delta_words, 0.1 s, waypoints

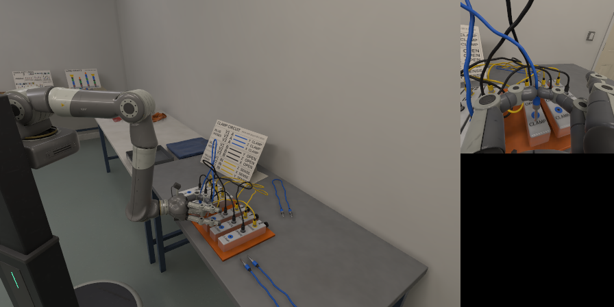R -63 626 897, 96 5 29, 29 -1 -96, 0, tips 0 -13 158, 30 100 175, 0 9 161, -30 98 175. Base. Camera 1619, 1 41 91, 100 -3 0

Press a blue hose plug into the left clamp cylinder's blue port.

R right 19 down 6 away 3 tipaway 1 cw 1 tipright 1t500516489i500500500m500474482r500501500 B500500500
